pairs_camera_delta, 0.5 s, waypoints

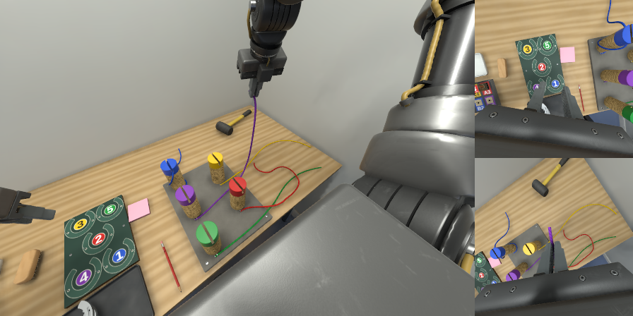R 51 -200 481, -8 38 92, 96 -20 17, 4. L -435 126 341, -6 44 89, 98 -15 14, 32. Base. Camera 1428, 0 -67 -74

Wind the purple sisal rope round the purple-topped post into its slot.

R: position x=-110 y=-11 z=-73 rotation rx=+1.2 ry=-14.7 rz=-14.4 grip=-4 | L: position x=+0 y=+0 z=+0 | base forward=+0 left=+0 turn_left=+0.0
